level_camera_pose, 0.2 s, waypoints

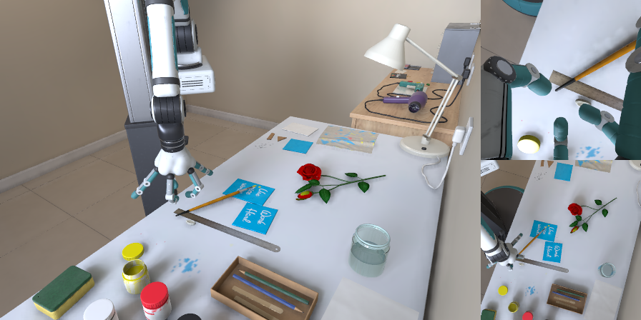R -184 480 692, -3 100 5, 50 6 -86, 44, tips 0 -30 132, 111 -36 131, 18 24 133, -18 24 133, -111 -36 131. Camera 544, -1 48 88, 100 3 0
R454620423497600505550506414044t500500500i500500500m500500500r500500500l500500500

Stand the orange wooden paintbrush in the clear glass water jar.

R454621423497600505550506413044t500500501i502499498l498499498
